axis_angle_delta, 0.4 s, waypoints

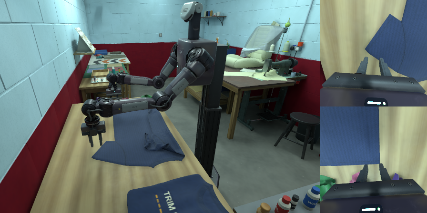R 603 -185 890, 0 0 -100, 99 15 0, 33. L 650 342 893, 0 0 -100, -99 -15 0, 33. Base. Camera 424 1143 1463, -12 -90 -42, -99 14 0

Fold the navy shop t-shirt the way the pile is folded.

right position: 0.0 -0.2 -4.9
left position: 0.2 -0.3 -5.2; rotation: 0.39 -0.91 0.16 0.1
base: 0.0 0.0 0.0
